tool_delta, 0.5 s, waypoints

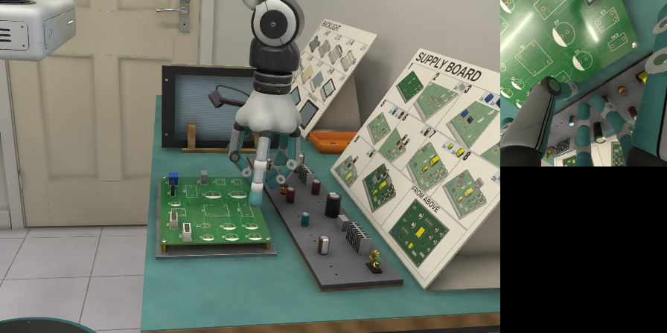R 42 313 758, -2 100 0, 98 1 18, 20, tips 0 -18 147, 112 -36 130, 10 14 146, -10 15 146, -110 -35 132. Base. Camera 376, 2 36 93, 100 -7 0

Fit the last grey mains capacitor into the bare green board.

R409602503498500497499t500501500i500500500m500500500r500500500l496499496
